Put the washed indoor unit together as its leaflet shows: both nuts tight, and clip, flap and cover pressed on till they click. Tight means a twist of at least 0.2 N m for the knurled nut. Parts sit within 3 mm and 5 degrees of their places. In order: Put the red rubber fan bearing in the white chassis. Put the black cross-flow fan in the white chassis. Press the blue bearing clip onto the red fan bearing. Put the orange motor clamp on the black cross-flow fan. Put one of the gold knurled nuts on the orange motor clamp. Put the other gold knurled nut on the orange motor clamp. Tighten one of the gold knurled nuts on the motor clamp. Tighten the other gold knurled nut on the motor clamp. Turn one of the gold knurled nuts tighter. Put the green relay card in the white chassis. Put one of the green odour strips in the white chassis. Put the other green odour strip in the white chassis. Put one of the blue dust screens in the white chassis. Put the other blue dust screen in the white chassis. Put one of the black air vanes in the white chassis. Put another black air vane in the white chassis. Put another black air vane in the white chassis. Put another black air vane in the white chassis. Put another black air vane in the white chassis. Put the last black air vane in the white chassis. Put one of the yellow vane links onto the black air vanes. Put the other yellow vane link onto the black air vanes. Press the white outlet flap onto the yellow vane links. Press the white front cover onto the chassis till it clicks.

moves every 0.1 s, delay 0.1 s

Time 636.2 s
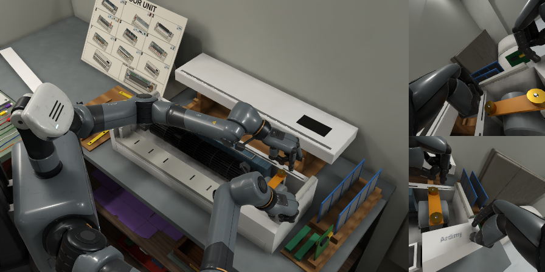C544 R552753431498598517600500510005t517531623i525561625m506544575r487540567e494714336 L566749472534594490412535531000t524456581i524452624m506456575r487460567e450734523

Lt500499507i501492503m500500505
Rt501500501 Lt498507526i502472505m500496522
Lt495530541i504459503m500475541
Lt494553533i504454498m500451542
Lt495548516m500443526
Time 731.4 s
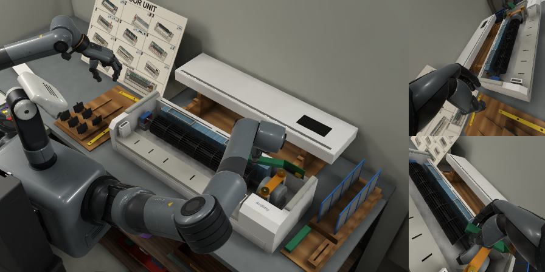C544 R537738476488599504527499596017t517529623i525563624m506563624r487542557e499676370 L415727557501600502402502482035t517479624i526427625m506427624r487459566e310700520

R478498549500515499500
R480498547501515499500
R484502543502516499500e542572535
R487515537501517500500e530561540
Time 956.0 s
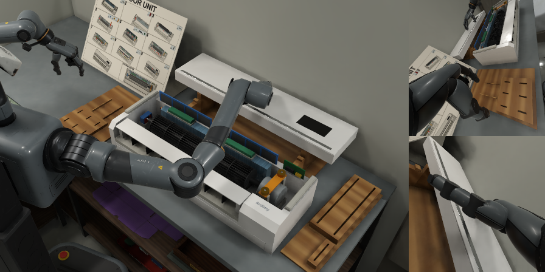C544 R551746545525594524502474597063t624525544i529601625m506607625r482607621e488725440 L376738581500600500400500496046t517496623i527412625m506456575r487460567e268693550

hold
hold
hold
R500503500
R500507500
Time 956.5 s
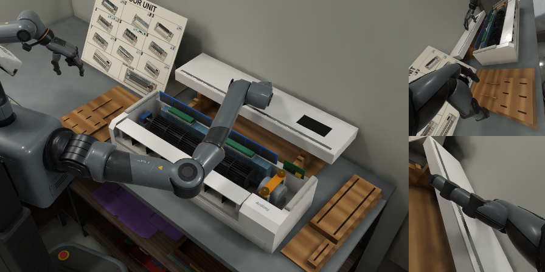C544 R551747545525594525502474597063t624525544i529601625m506607625r482607621e488725440 L376738581500600500400500496046t517496623i527412625m506456575r487460567e268693550

R500508500
R500508500i500506498
R500509500i501509497
R500510500i501508497
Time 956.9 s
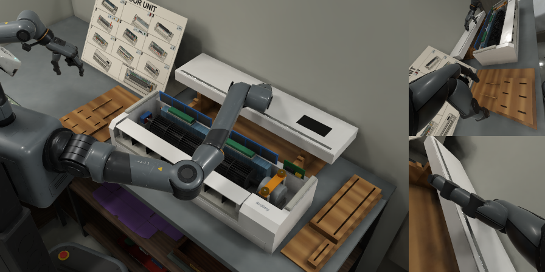C544 R551749545525593525502473596065t624525544i529605624m506607625r482607621e488726440 L376737581500600500400500496046t517496623i527412625m506456575r487460567e269693550

Ri501508497
R500507502i500504498
Ri500498501
R499506502i499494502m500500501
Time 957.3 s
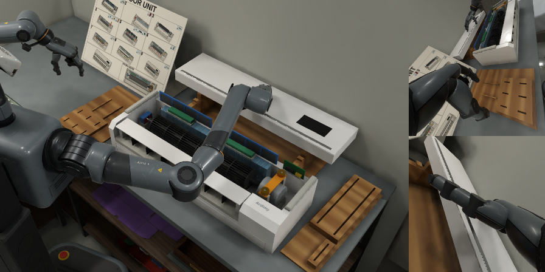C544 R551750545525593526502472596068t624525544i530611621m506607624r482607621e487727439 L376738581500600500400500497046t517496623i527412625m506456575r487460567e269693550

hold
R500506500
Rm500499501
R501508499
R502509498
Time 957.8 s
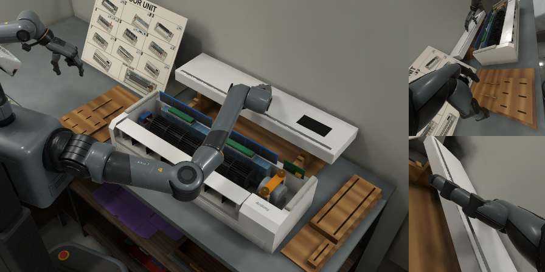C544 R550750545525593527502472596067t624525544i529609622m506608625r482607621e487727440 L376738581500600500400500496046t517496623i527412625m506456575r487460567e268693550

R504509497m500498500
R506509496m500496500
R507508494m500494500
R509508492m500492500 L503500500e500496499
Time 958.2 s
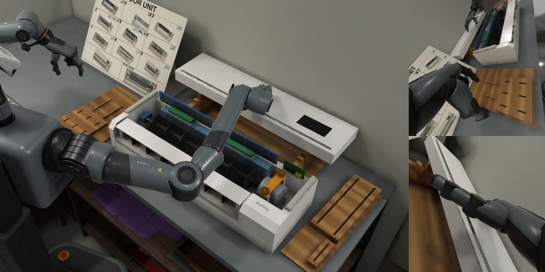C544 R551750545525593527502472596069t624525544i530611621m506609624r482607621e487728440 L375738581500600500400500496046t517496623i527412625m506456575r487460567e268693550

R510507491m500490501
R509507492m500489502
R506508494m500489503
Rm500489504
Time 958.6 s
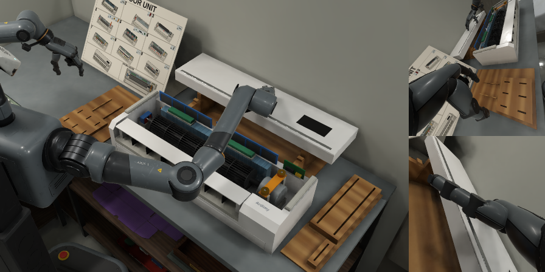C544 R554750542525593527501472596068t624525544i530611621m506607623r482607621e487728440 L376738581500600500400500496046t517496623i527412625m506456575r487460567e269692550

R503508498m500489504
Rm500488504
R503509499m500489503
Rm500489501 L501500501
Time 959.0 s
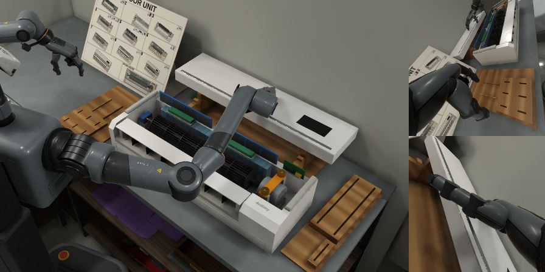C544 R554750542525593527501471596067t624525544i529609622m506607626r482607621e487728439 L376737581500600500400500496046t517496623i527412625m506456575r487460567e269692550

R503510499m500492500
R503508499m500495499
R503500498m500497498
R502489499m500497498 L502500500
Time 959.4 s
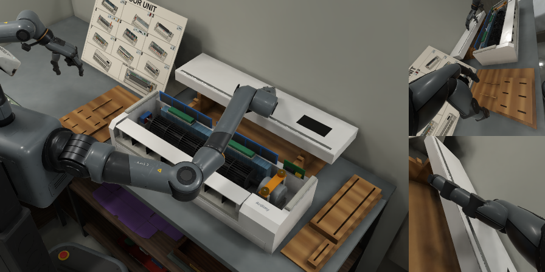C544 R554750542525593527501472596066t624525544i529609622m506606625r482607621e487728439 L375738581500600500400500496046t517496623i527412625m506456575r487460567e269692550

R500475501m500500498
R495465506499499499500m500503500e503484506
R482474519499494498500m500503501e504489513
R471489534499488497500e503500521
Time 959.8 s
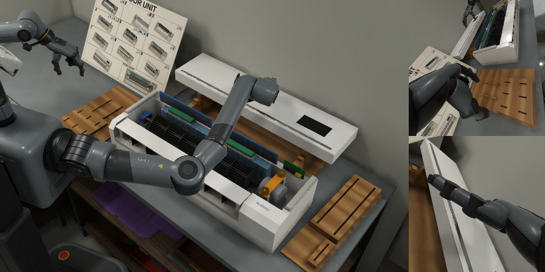C544 R553739543525593525500474597064t624525544i529606623m506605623r482607621e488723441 L376737581500600500400500497046t517496623i527412625m506456575r487460567e269692550

R466498542499486497500m500501501e502505525 L500501501
R466500542499486497500
R466500540499486496500 L500500500
R465500539500486496500
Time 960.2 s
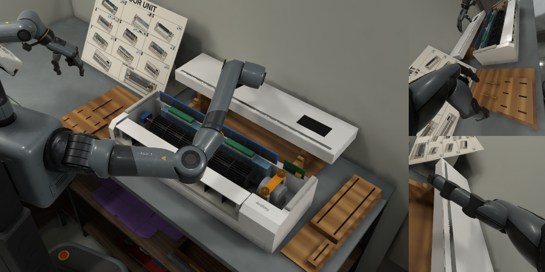C544 R538738561524593528479477595065t624525544i529606623m506607625r482607621e489724452 L376738581500600500400500496046t517496623i527412625m506456575r487460567e269692550

R465500540500486497500
R465501541499486497500
R465501541499486497500
R465500541500486496500
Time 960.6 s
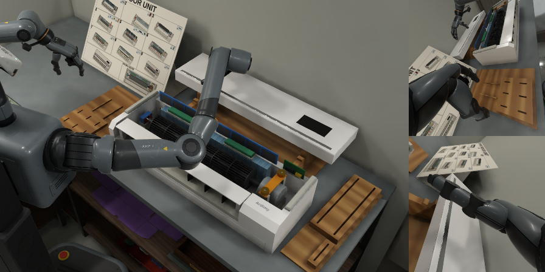C544 R523738579523592532458480588065t624525544i529606623m506607625r482607621e488726467 L376738581500600500400500496046t517496623i527412625m506456575r487460567e269692550

R465499541500486496500
R465500541499486497500
R466501540499487497500
R466503538500488497500
